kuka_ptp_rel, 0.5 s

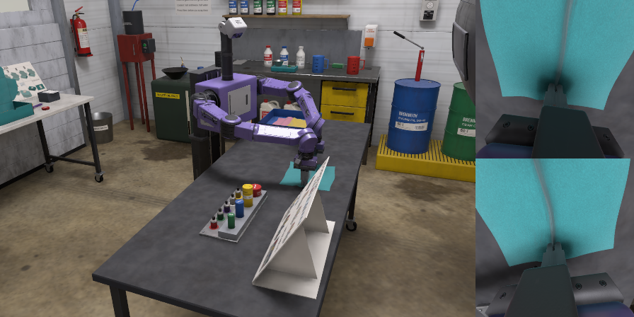R joints 82 26 92 53 -63 -103 -47, 651 -219 14, 0 0 -100, 96 29 0, 3. L joints 95 -5 65 48 -42 -89 1, 593 -28 14, 0 0 -100, -96 -29 0, 3. Torso joints 672. Base. Camera 1370 -1628 817, -56 72 -40, 80 61 -2

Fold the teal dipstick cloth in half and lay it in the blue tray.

R: PTP_REL {A1 5.48, A2 1.08, A3 -0.70, A4 1.94, A5 5.86, A6 -6.03, A7 3.72}
R: GRIP(5.2)
L: PTP_REL {A1 5.96, A2 1.31, A3 1.03, A4 2.67, A5 5.05, A6 -4.79, A7 2.29}
L: GRIP(5.0)
